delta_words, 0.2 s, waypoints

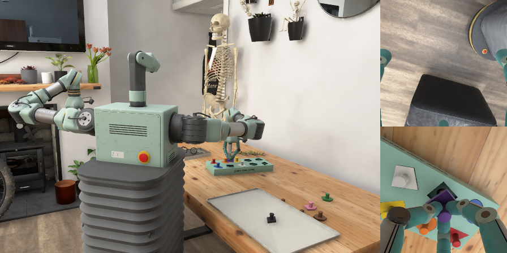R 235 514 1624, 0 100 -1, -97 0 -25, 8, tips 0 -11 145, 10 6 146, -11 7 146. L -574 323 1510, 0 100 0, 97 0 -25, 142, tips 0 82 147, 71 -41 147, -71 -41 147. Base. Camera 609, 0 21 98, 100 -2 0

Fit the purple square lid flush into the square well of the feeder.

R down 2 away 2 tipaway 0 open 21t500526482i467481470m534479469 L right 0 tipaway 0 B500500500
